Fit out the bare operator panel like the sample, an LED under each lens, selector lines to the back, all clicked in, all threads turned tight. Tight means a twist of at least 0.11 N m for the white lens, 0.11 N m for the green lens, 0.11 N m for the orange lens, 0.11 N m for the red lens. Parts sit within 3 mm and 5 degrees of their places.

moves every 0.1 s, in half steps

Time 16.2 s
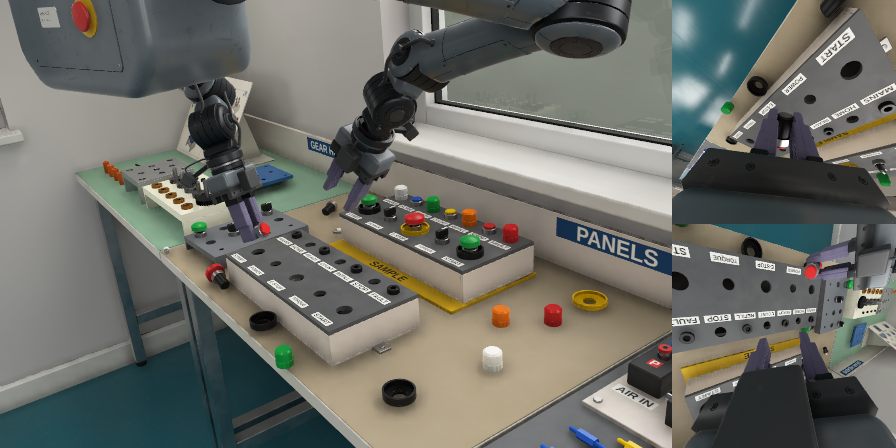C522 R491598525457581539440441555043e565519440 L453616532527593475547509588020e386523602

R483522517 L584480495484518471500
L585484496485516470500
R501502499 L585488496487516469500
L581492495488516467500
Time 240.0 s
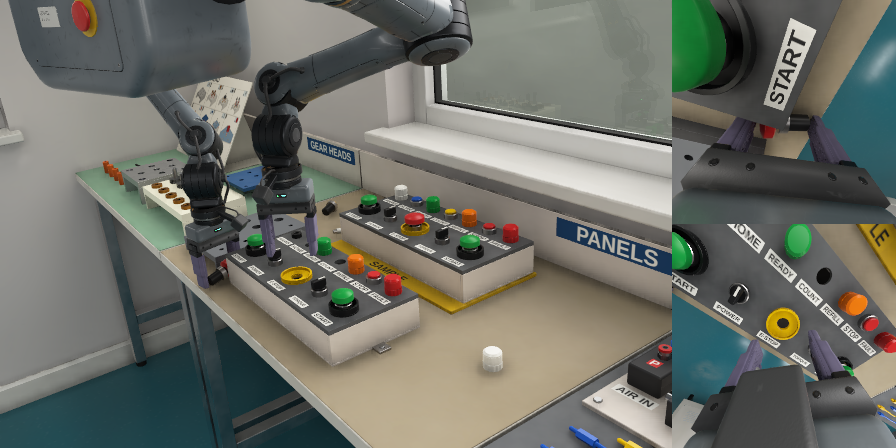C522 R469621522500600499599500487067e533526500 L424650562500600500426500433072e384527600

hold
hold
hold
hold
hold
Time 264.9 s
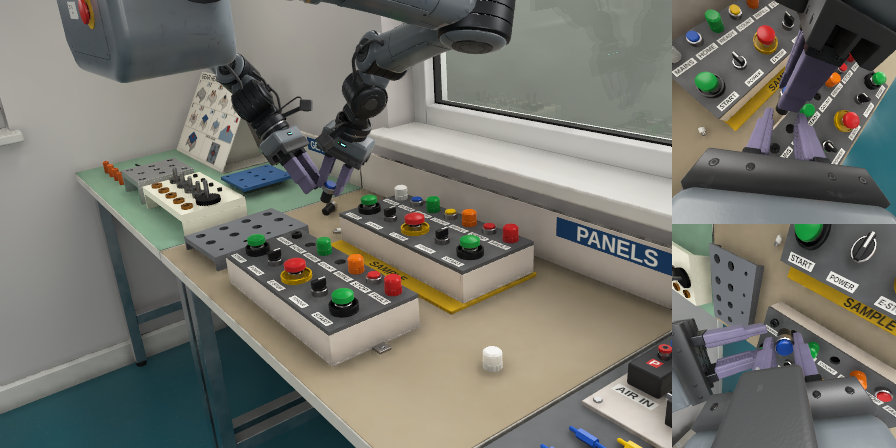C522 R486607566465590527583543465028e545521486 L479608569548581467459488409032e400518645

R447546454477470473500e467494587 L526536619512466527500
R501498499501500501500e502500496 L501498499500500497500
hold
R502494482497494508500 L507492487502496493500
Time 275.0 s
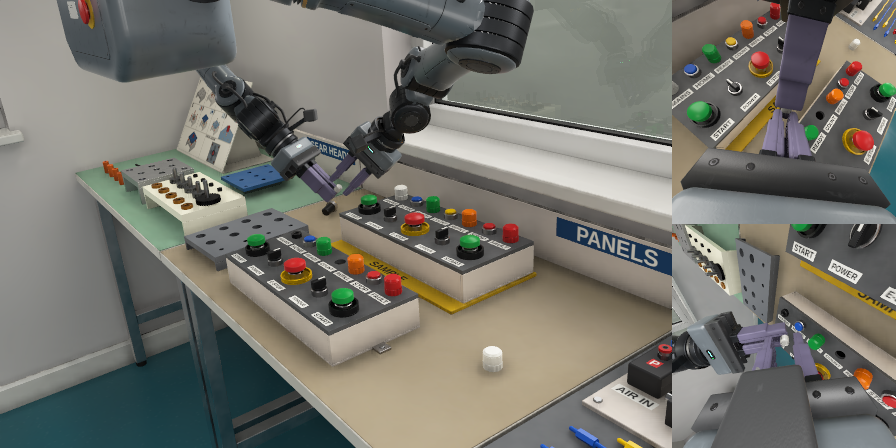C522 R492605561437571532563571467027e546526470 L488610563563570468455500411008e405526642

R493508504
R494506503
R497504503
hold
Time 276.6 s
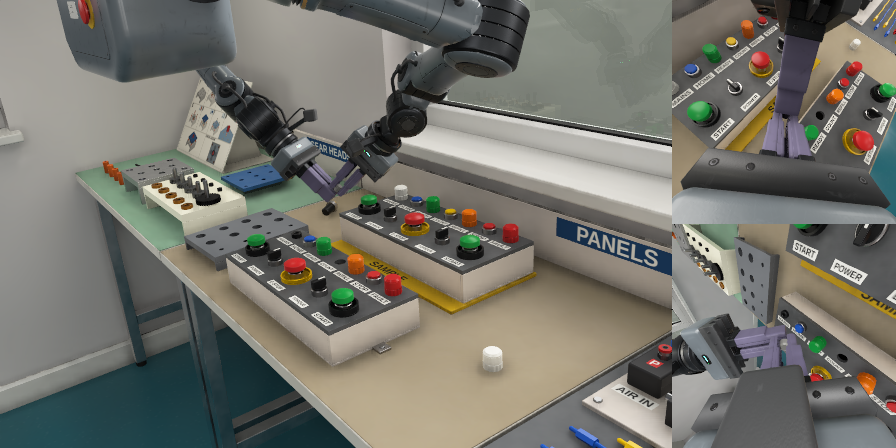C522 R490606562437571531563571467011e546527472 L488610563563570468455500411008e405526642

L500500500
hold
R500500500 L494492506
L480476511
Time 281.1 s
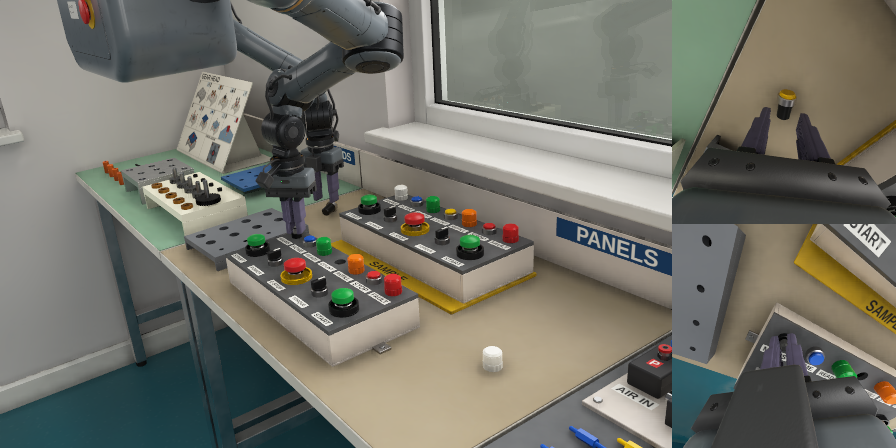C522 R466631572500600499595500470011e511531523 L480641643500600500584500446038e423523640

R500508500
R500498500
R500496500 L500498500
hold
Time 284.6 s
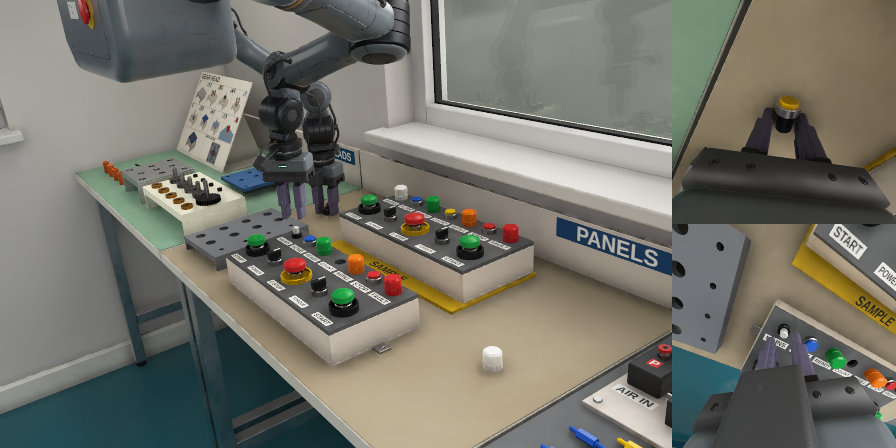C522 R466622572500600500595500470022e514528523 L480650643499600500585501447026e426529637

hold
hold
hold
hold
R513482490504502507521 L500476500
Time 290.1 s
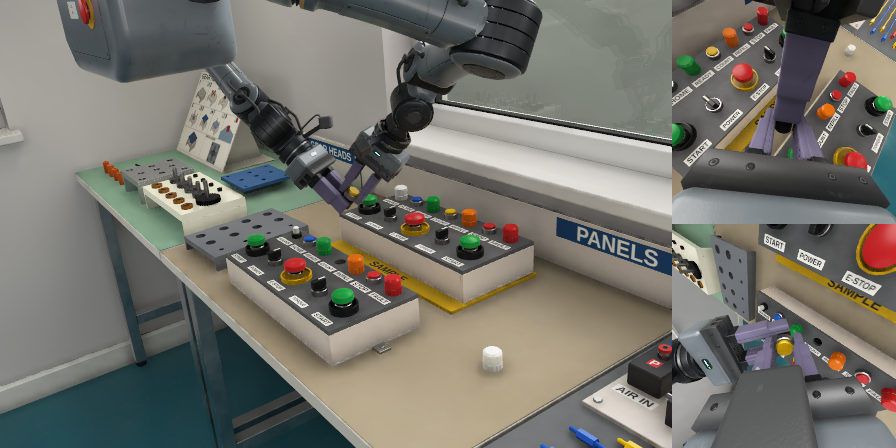C522 R497606551446579528570561463027e547527463 L495612552563571468455500411027e416533637

hold
hold
hold
L493490504
L477474511
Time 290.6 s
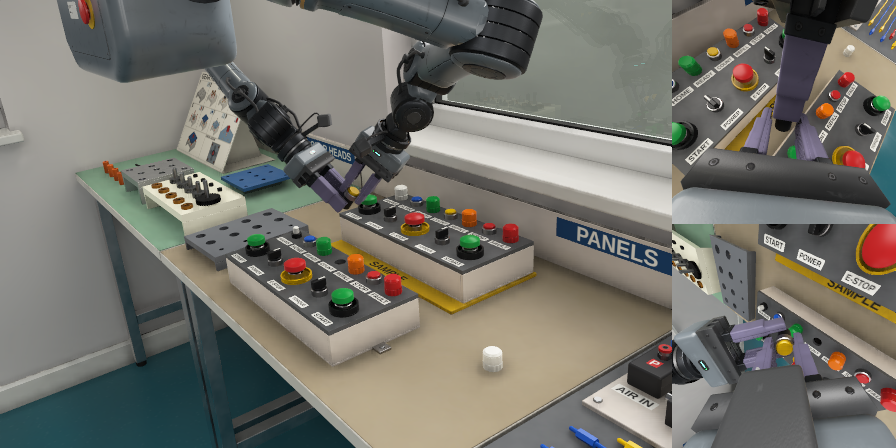C522 R497606551446579528570561463027e547527463 L494610552563571468455500411034e415532638

L467464529503500503500
L462462550507500510500
R496502493499498493500 L470472573509500519500
R488506481496492482500 L484490596512500524500e491428525
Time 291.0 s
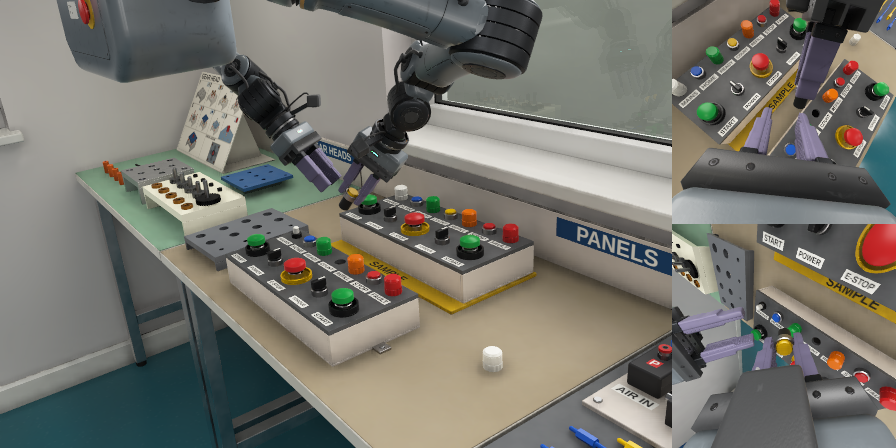C522 R497606551447580527572559464027e547526463 L487604562558576471455500411034e407522643

R482512473494488473500 L495506610515500530500
R481518471494486470500 L499512617515500533500
R482522473492486472500 L500514616515500533500
R482524473492486472500 L500514616516500531500
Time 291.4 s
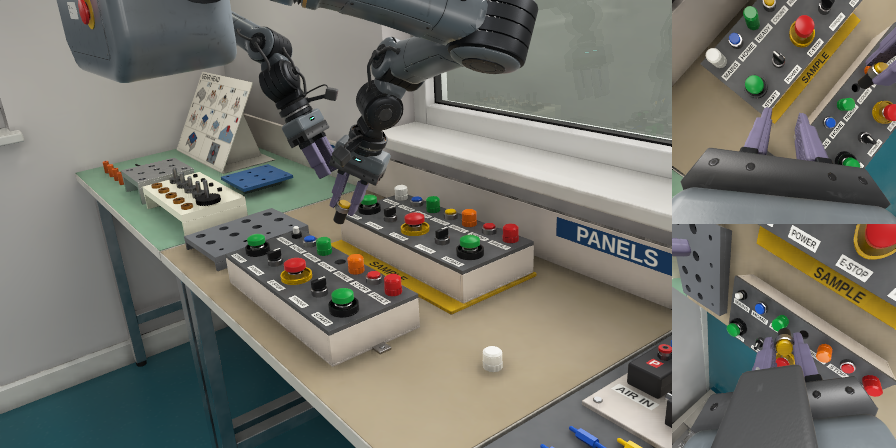C522 R492611544465592517587539470027e547526467 L486606590537591481454500411034e409510647

R486526474492486472500e496496542 L503516616518500533500
R488530476491486473500 L504520615518500533500
R491532479489486474500 L503522613516500531500
R491534481488484473500 L502522609515500530500e555484491
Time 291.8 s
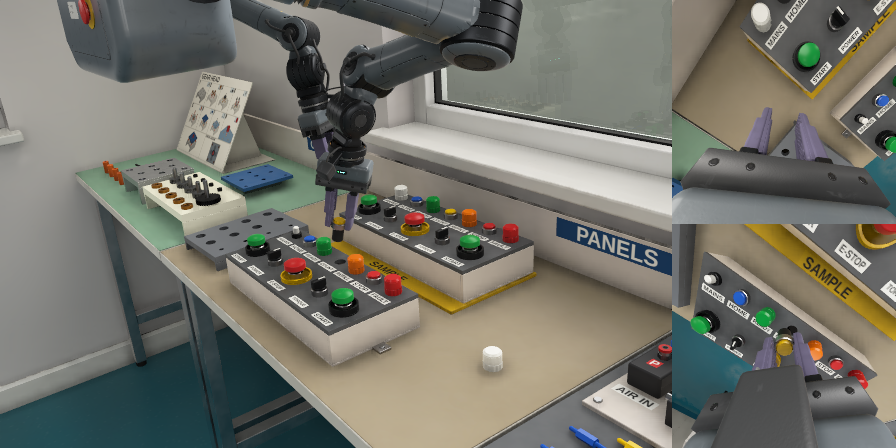C522 R490618539484598508596518478027e545526477 L487610615514599493454500411034e417505647

R492534483488484473500 L501522596515500527500
R496534484489486474500 L501520576512500521500
R497526489491490481500 L500516547508500514500
R497512494495494491500 L500508520
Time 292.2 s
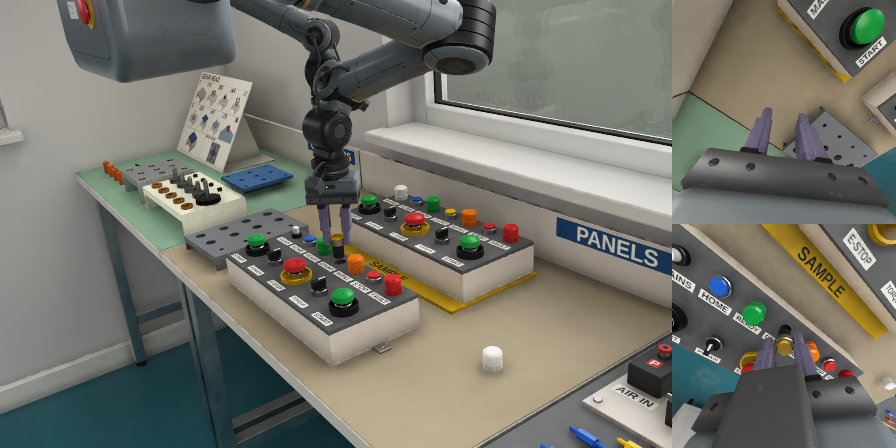C522 R489624536499600500599501487027e540529490 L487614629500600500454500411034e427504644

hold
hold
hold
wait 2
R501506501
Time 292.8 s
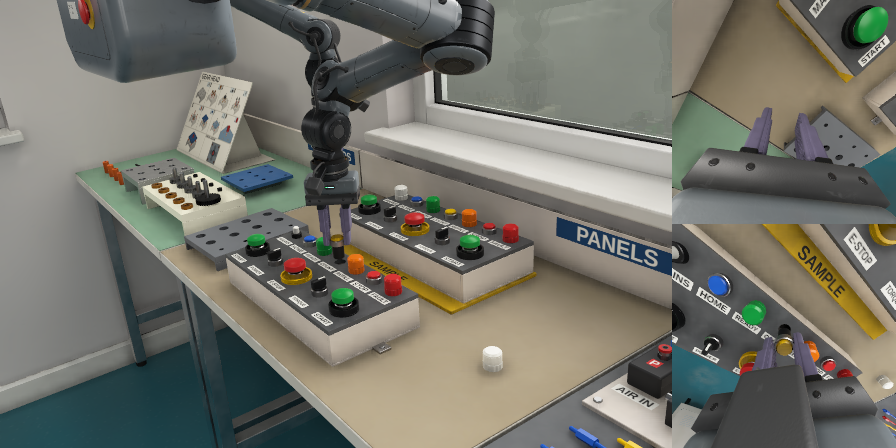C522 R489624536500600500599500487027e540529490 L487614629500600500454500411034e427504644

R501514501
R501518501
R500518500
R500518500
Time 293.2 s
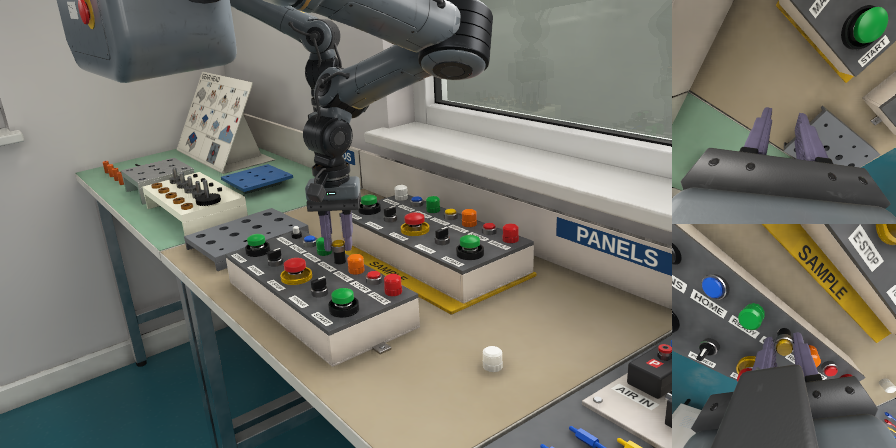C522 R489627536499600499599500487028e539531490 L487614629500600500454500411034e427504644

R500520500
R500522500
R500522500
R500522500
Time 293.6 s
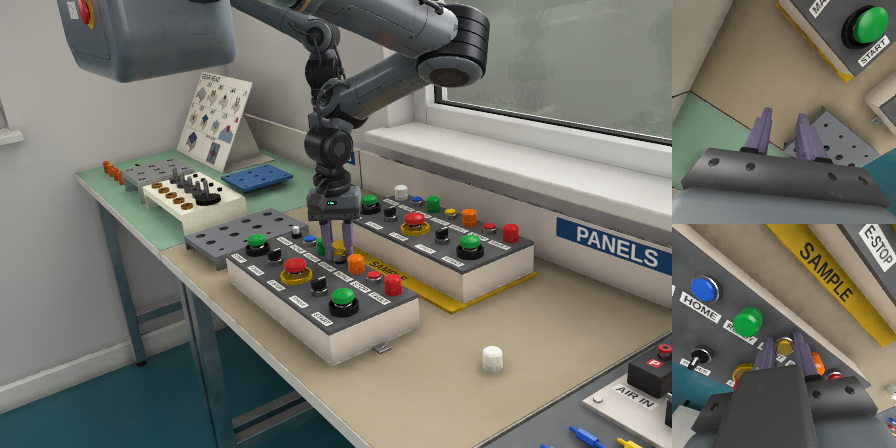C522 R489632536500600500599500487027e538533490 L487614629500600500454500411034e427504644

R500520500
R500522500e496506504
R500528500
R500530500
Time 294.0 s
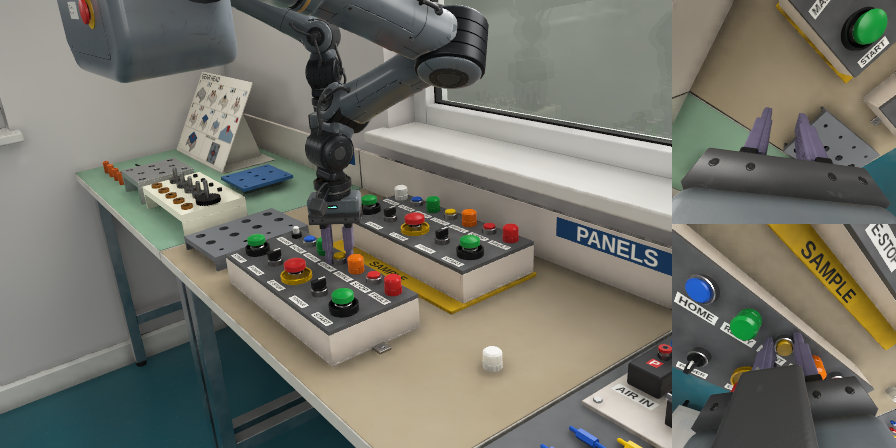C522 R489634536499600499599501487028e537533490 L487614629500600500454500411034e427504644

hold
hold
R500512500
R500500500
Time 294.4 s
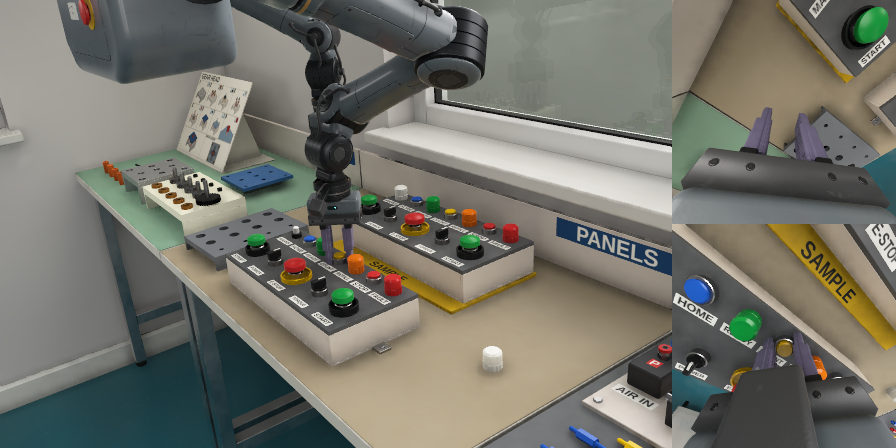C522 R489634536500600500599500487027e537534490 L487614629500600500454500411034e427504644

R500496500
R500494500
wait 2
R500498500500500500511
hold
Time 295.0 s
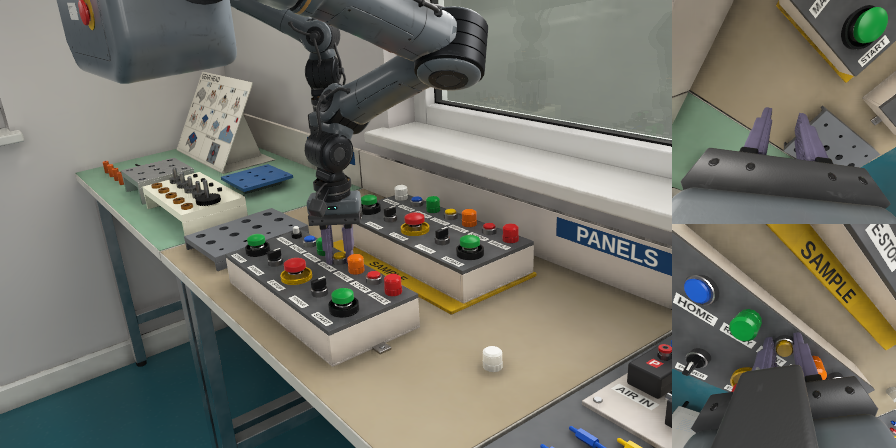C522 R489634536500600500599500487027e537534490 L487614629500600500454500411034e427504644

R500500500
hold
hold
hold
hold
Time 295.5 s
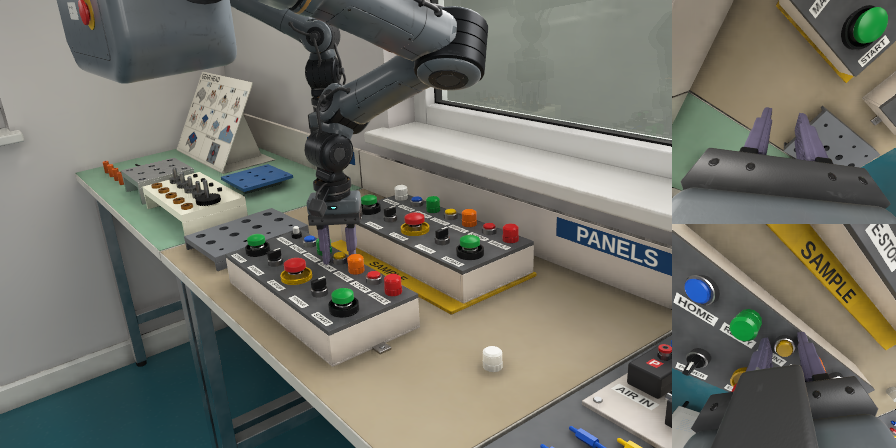C522 R489634536500600500599500487038e537534490 L487614629500600500454500411034e427504644

R500476500
R503452497500498500505
R517446481500484500500
R532454458500470500500e535454464
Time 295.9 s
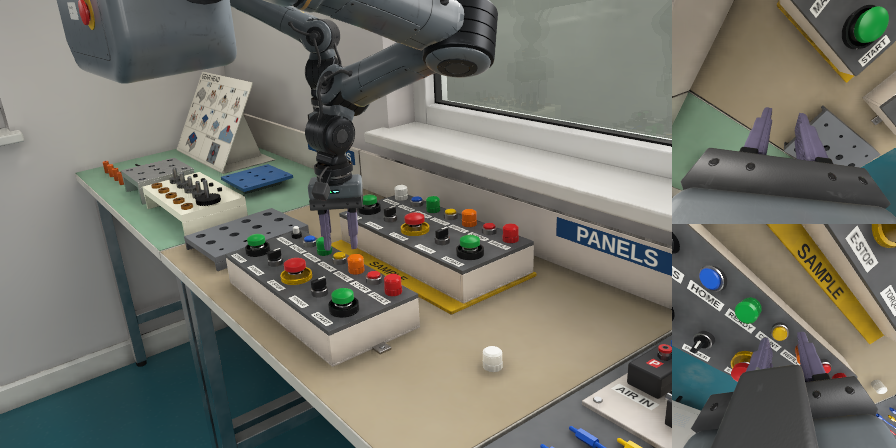C522 R491624534500600500600500495038e540529488 L487614629500600500454500411034e427504644

R545468443500464500500
R551482437500462500500
R550490436500462500500
R550494436500462500500
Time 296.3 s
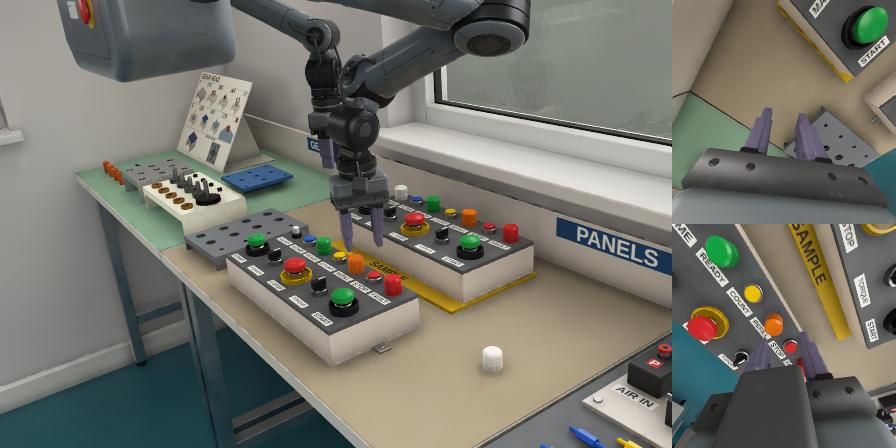C522 R502620520500600500597500524043e548521474 L487614629500600500454500411034e427504644

R551498435500462500500e519468421
R552502433500462500500e513468421
R551504435500460500500e508472418
R551508435500460500500e500474419
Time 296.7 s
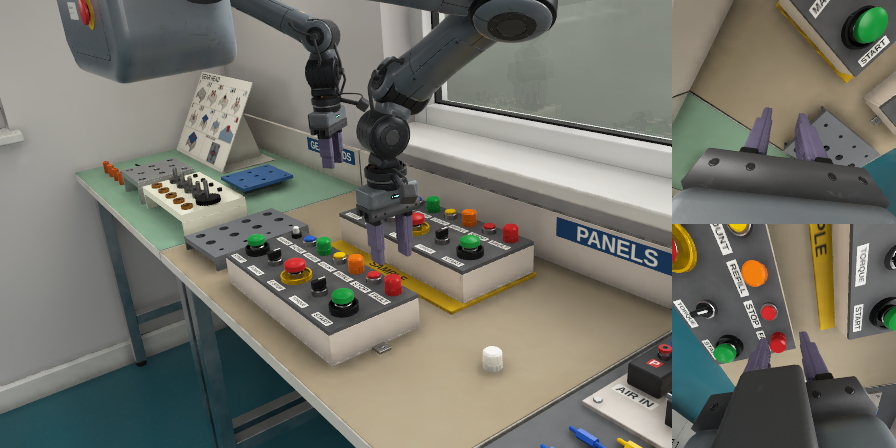C522 R512621507500600500588500548043e551514456 L487614629500600500454500411034e427504644

R551510435500462500500
R552512436500462500500
R552514436500462500500
R550514436500462500500e479492420
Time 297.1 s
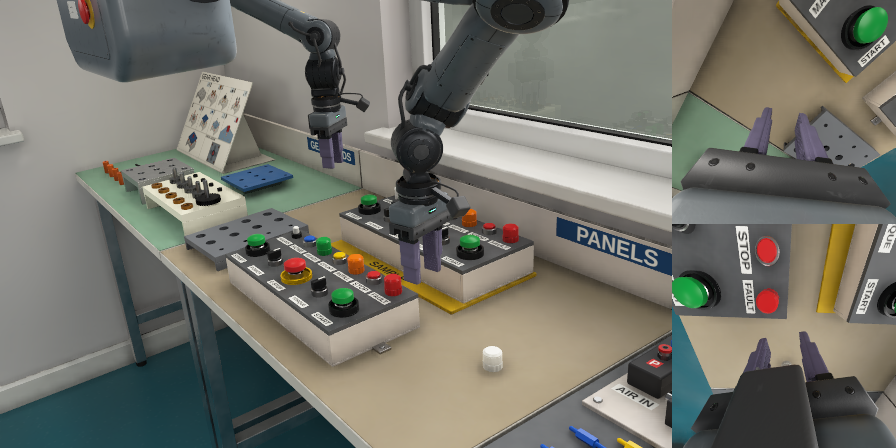C522 R525624491500600500568500574043e549509438 L487614629500600500454500411034e427504644

R550518436500460500500e475498424
R550522436500460500500e473500434
R549526439501462499500e472502439
R548530440501462499500
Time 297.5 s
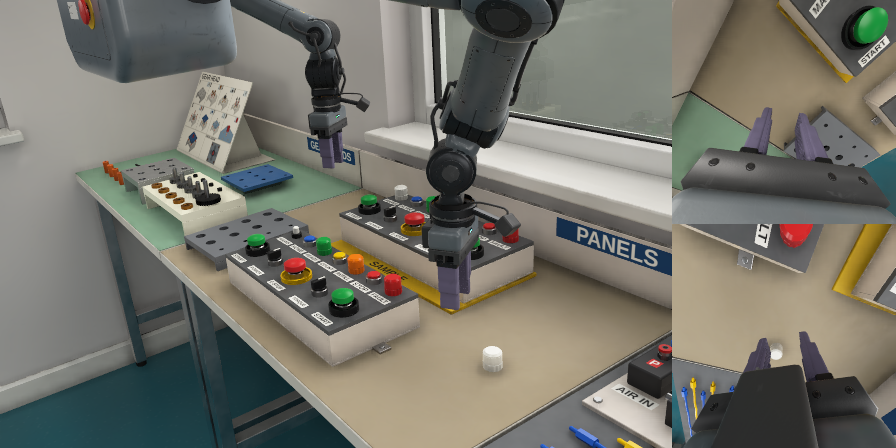C522 R536629477500600500544500590043e543509423 L487614629500600500454500411034e427504644

R547536442499460499500
R544540444499462499500
R536542454500466500500e486514483
R528540465500472500500
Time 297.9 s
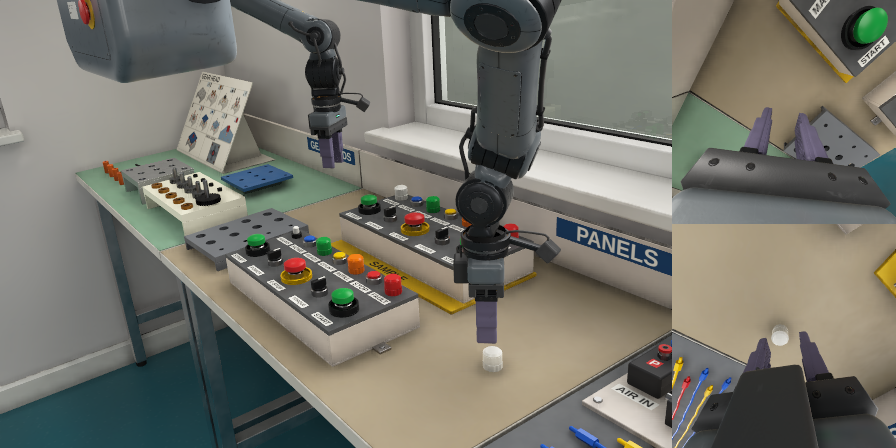C522 R544638466500600499518501598043e540510418 L487614629500600500454500411034e427504644

R515524481501484499500
R504506496501494499500
R500500500
hold
hold
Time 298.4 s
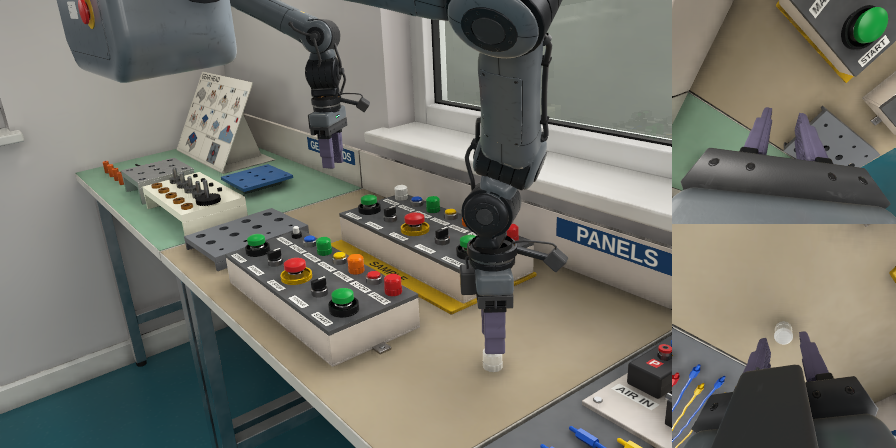C522 R546639465500600500513500599043e540512418 L487614629500600500454500411034e427504644

hold
R497510500
R496520498
R496528498
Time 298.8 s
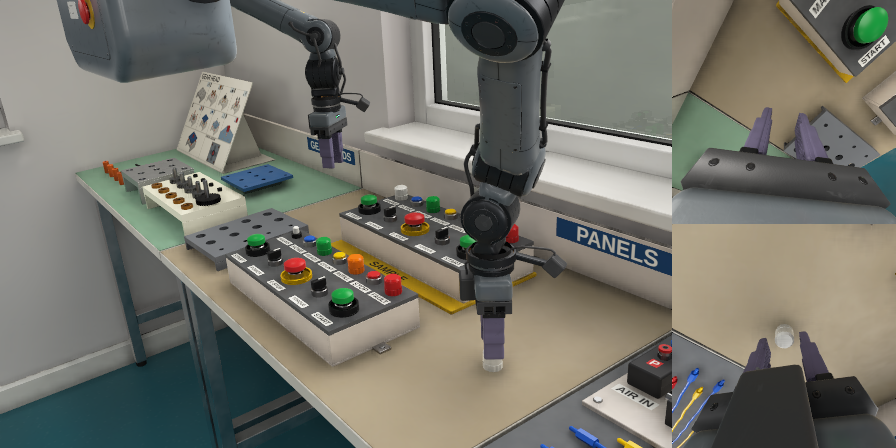C522 R545642464500600500513500599043e540513418 L487614629500600500454500411034e427504644

R499530501500500500460
R500524500500500500460
R501514501500500500460
hold
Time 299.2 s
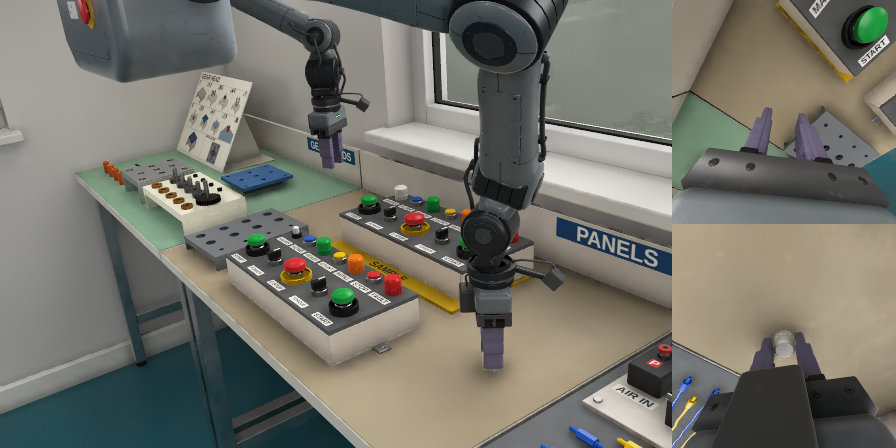C522 R545647465500600500513500599032e541516421 L487614629500600500454500411034e427504644

R500500500500500500468
hold
hold
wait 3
R500476500
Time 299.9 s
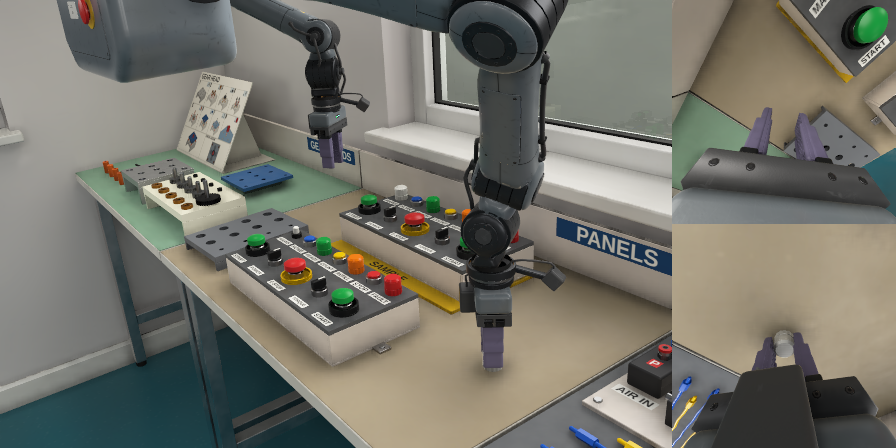C522 R545647465500600500513500599028e541516421 L487614629500600500454500411034e427504644

R499450501500498500500
R493434510500486500500
R482430525500472500500
R472438543500466500500
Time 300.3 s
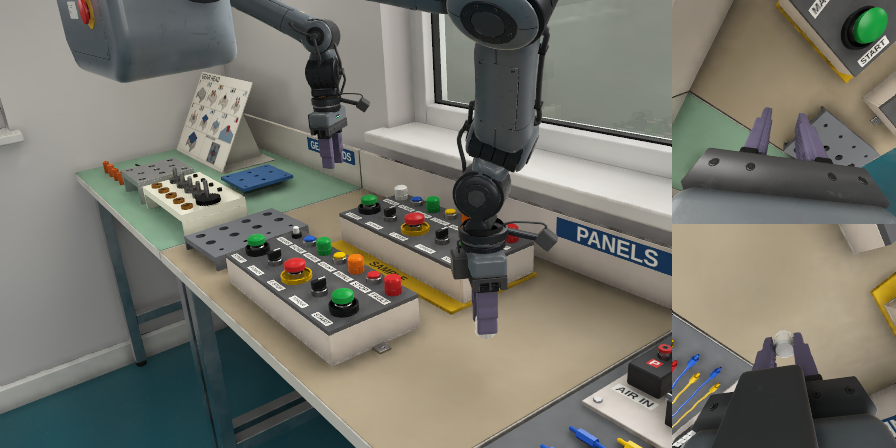C522 R542632468501600500499500600028e539509416 L487614629500600500454500411034e427504644

R461450554499464501500e518486524
R455460563499462501500e526492542
R452468568500462500500e527500549
R449474568500462500500e527506557
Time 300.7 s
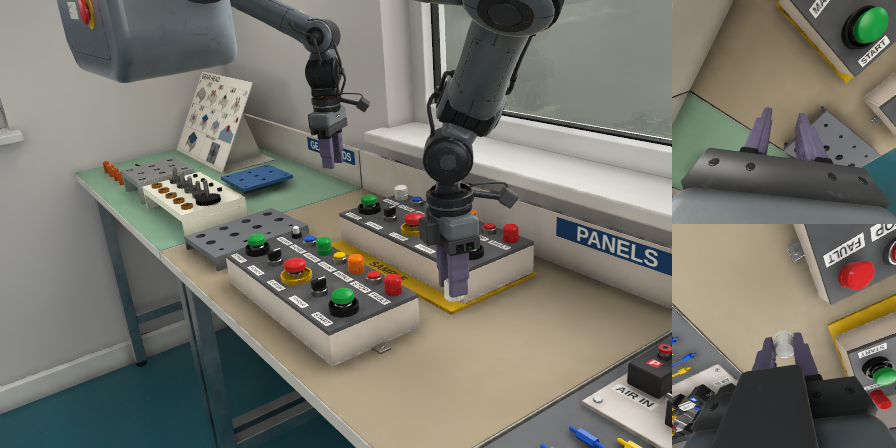C522 R532623482500600500471500596028e544508423 L487614629500600500454500411034e427504644

R449478568500462500500e528506567
R450482570500464500500
R450484570500464500500
R448486570500462503500
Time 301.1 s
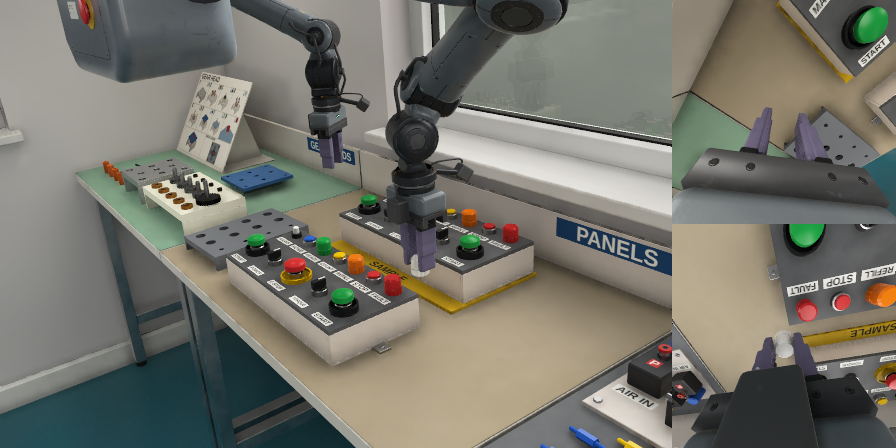C522 R521619497500600500445500583028e549510439 L487614629500600500454500411034e427504644

R448488570500462503500
R449490571500464500500
R447492572500464500500e503510605
R446494571500462500500e498508605
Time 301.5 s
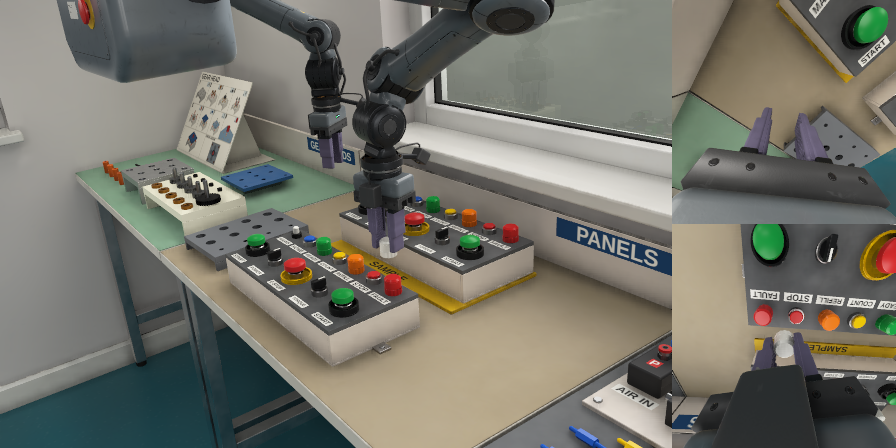C522 R510617513500600500423500564028e551512461 L487614629500600500454500411034e427504644

R448494570500462500500e491508600
R448496570500464500500e484508599
R449498571500464500500
R449500571500462500500
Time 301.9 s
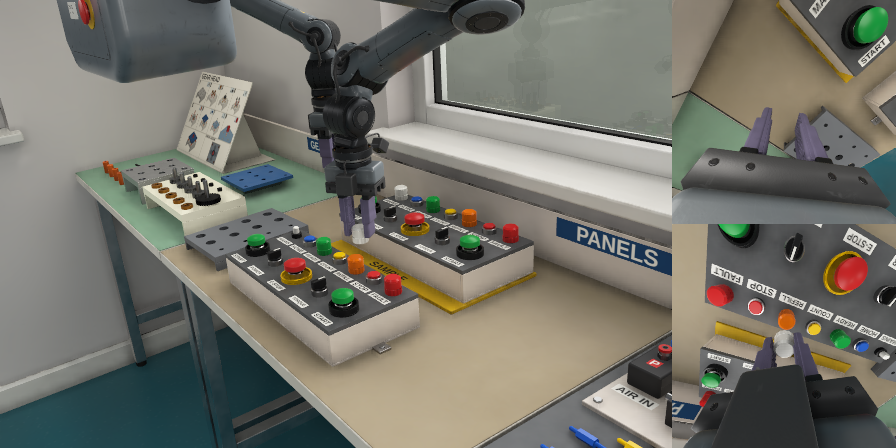C522 R498617529500600499408500540028e548514483 L487614629500600500454500411034e427504644

R449500571500462500500
R448500570501464501500
R448502570501464501500
R449504571501462499500
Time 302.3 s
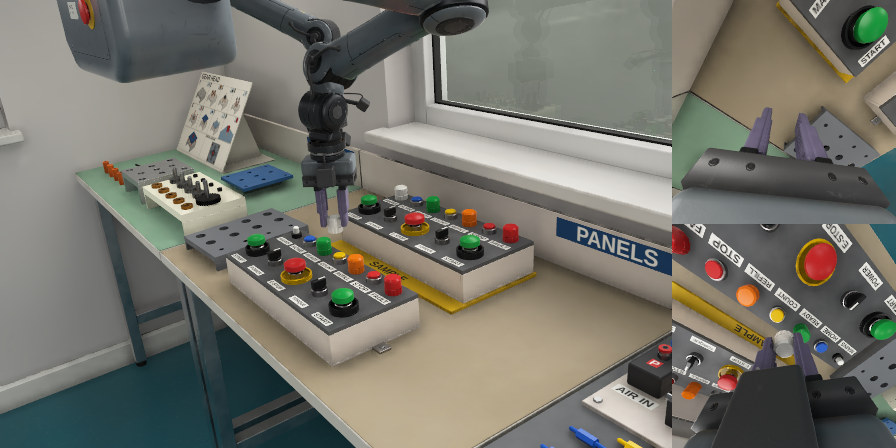C522 R487617544500600500401500512028e540516501 L487614629500600500454500411034e427504644

R447506572501462499500
R446508571500462500500
R448510570500464500500
R450514570501464501500
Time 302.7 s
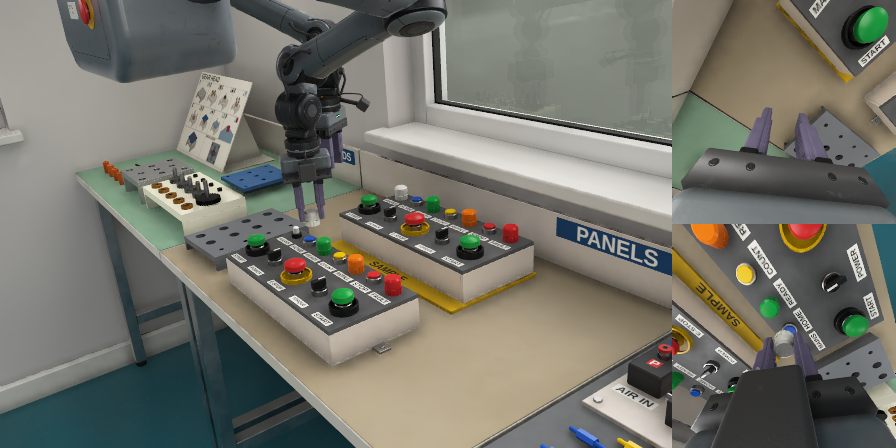C522 R475619560500600500401500484028e527517517 L487614629500600500454500411034e427504644

R450516567501464501500
R458518557500468500500
R466516546501474499500
R482510525501486499500
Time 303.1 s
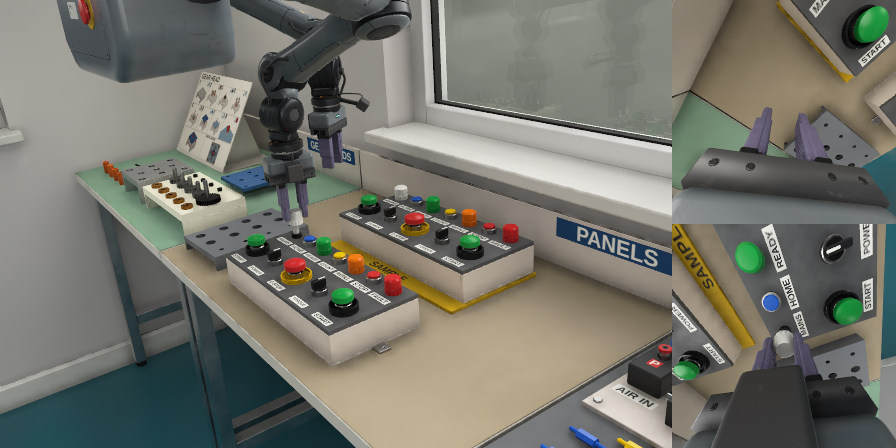C522 R466623572500600500407500462028e514518527 L487614629500600500454500411034e427504644

R496504507
hold
hold
hold
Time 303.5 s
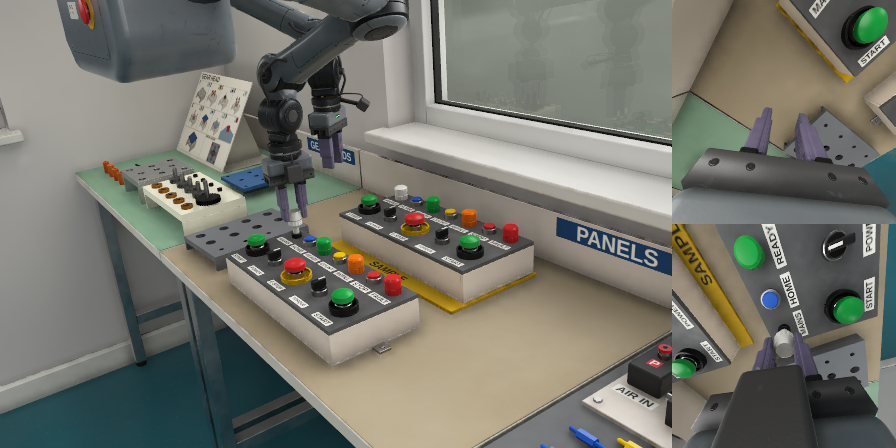C522 R466623572501600500408501462028e513519528 L487614629500600500454500411034e427504644

R500514500e500526489
R500528497500500503500e499544482
R500530497e496534487
R500520500
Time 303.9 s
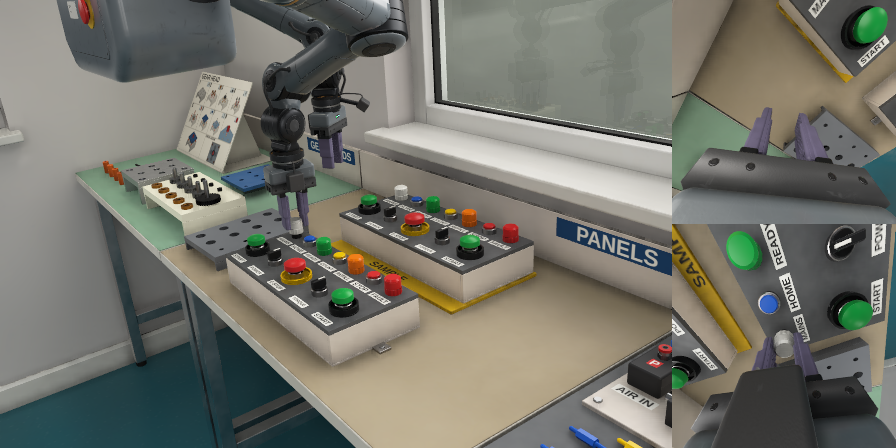C522 R466628571499600500408499462028e513525525 L487614629500600500454500411034e427504644

R499514501
R500508500
R500504500
R500504500500500500500
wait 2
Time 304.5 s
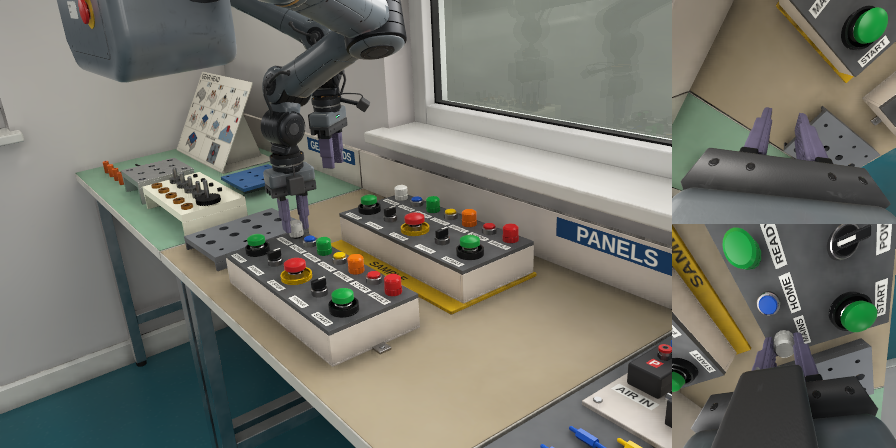C522 R466629571500600500408500462028e512526525 L487614629500600500454500411034e427504644

R500504500500546500505
R500504500500592500500
R500504500500610500500
R500504500500612500500
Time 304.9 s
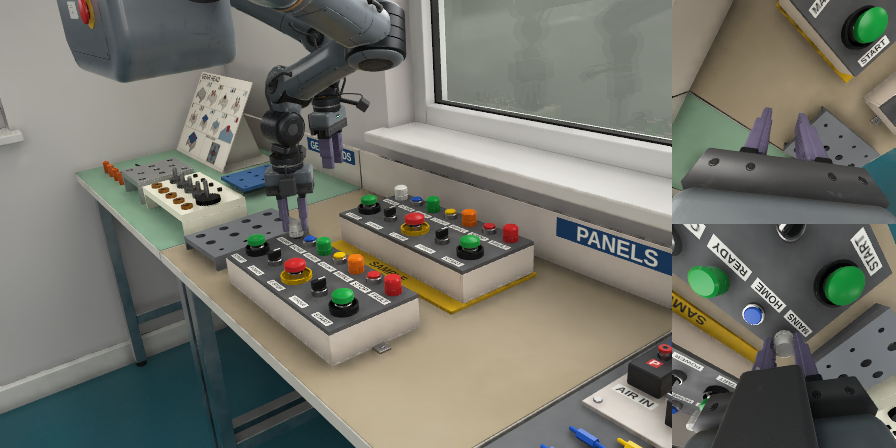C522 R466629571500600500401500515028e512531522 L487614629500600500454500411034e427504644

R500504500500610500500
R500504500500610500500
R501504501500612500500
R501504501499612501500e496518490
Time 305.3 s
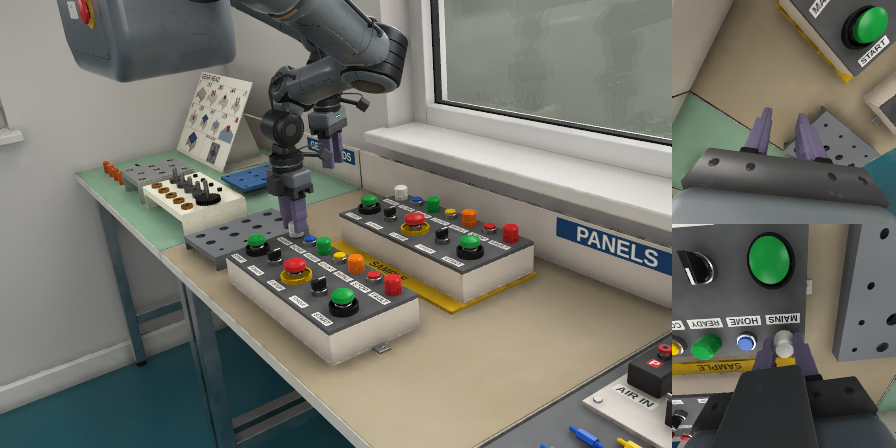C522 R466629571500600500445500583028e511539518 L487614629500600500454500411034e427504644

R503504500500612500500e501502499
R501504499500612500500e500504497
R501504499500612500500e500502497
R501504499500612500500e499504499
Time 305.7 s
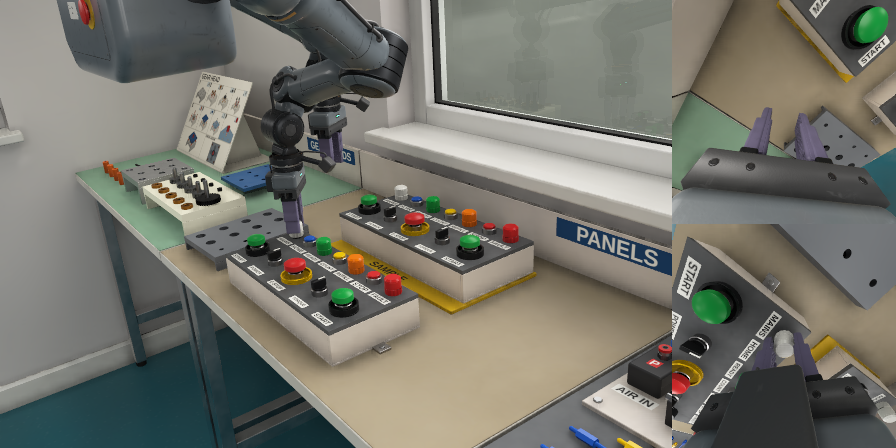C522 R466629572500600501515499599028e511540518 L487614629500600500454500411034e427504644

R501504499500612500500e499504499
R501504499500610500500e500498500
R501504499499610501500e500502497
R501504499500612500500e500504497
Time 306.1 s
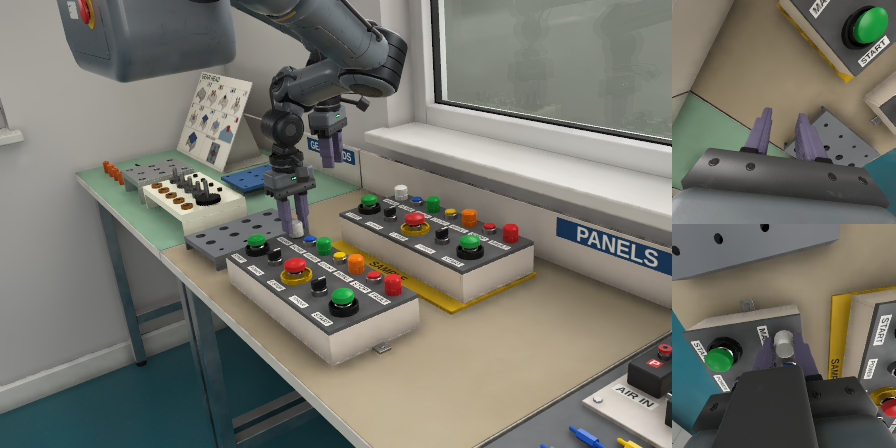C522 R466630572500600500588500547028e510540518 L487614629500600500454500411034e427504644

R501504499500612500500e503498500
R501504499500612500500
R501504499500612500500e492522486
R501504499500604500510
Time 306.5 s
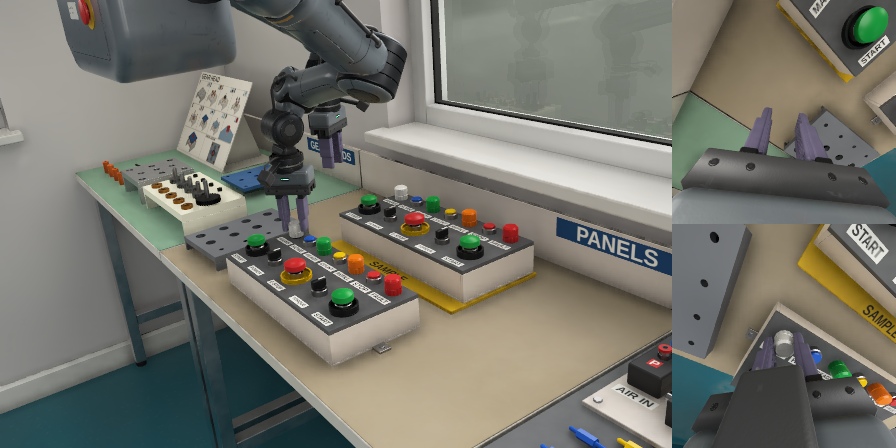C522 R466630572500600500594500466028e510542516 L487614629500600500454500411034e427504644

R501504499500572500508
R500504497501538501500
R500504497500516500500
R500500500
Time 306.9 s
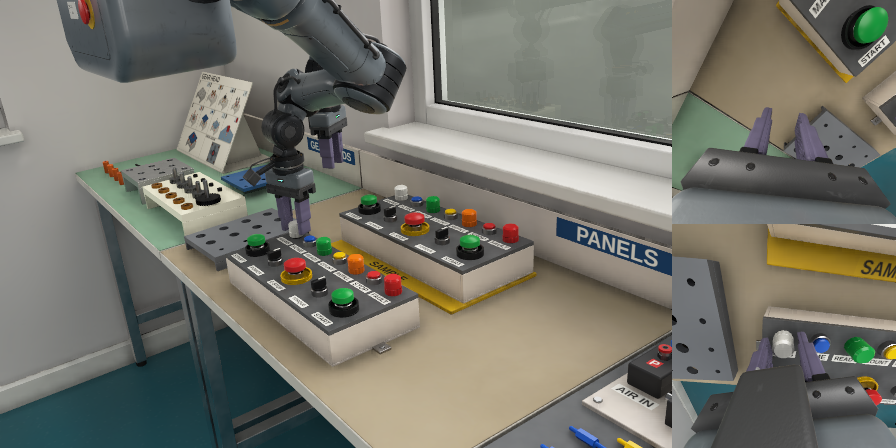C522 R467630571501600500576500435038e509545514 L487614629500600500454500411034e427504644

hold
hold
hold
hold
R500500500500454500500
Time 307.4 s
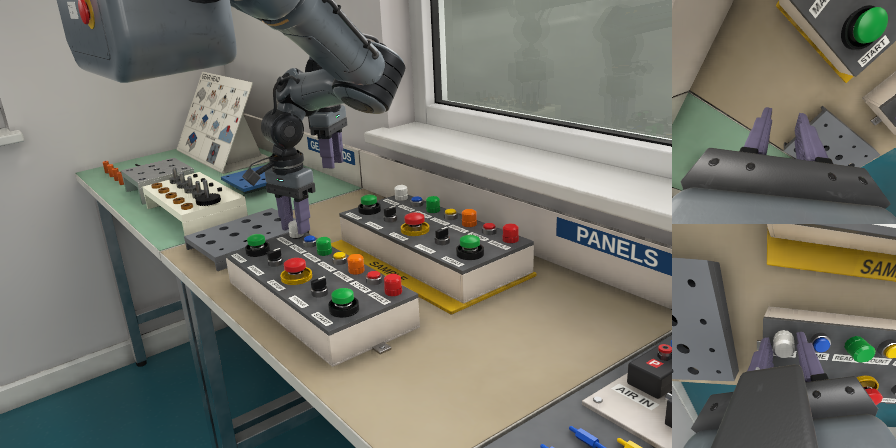C522 R466630571501600500576500435036e508545515 L487614629500600500454500411034e427504644

R500500500500408500500
R501500501500392500500e514466520
R500500500500390500500
R500500500500392500500
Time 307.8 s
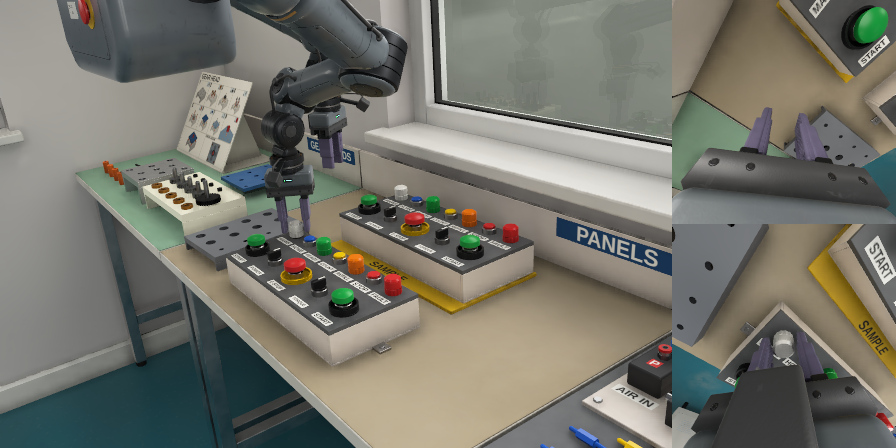C522 R467630571501600500600499505036e511539518 L487614629500600500454500411034e427504644

R500500500500392500500
R499500501500390500500e505462523
R500500500500390500500
R500498500500390500500
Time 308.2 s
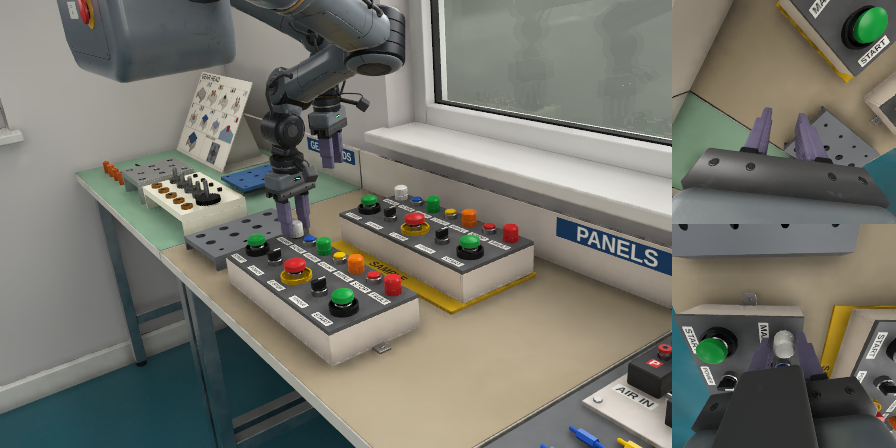C522 R466630572500600501571499570036e512531523 L487614629500600500454500411034e427504644

R499500499500390500500e501474516
R500500500500390500500e500482511
R500500500500390500500e498492504
R500500500500390500500e500498500
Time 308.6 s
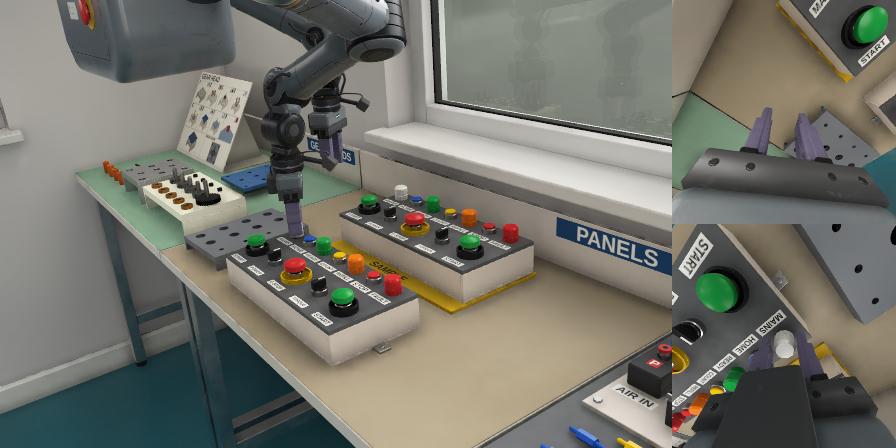C522 R466630572500600500485500599036e512527525 L487614629500600500454500411034e427504644

R500500500500392500500e500500500
R500500500500390500500e500500500
R500500500501390499500e500500500
R500500500501390499500e501502499
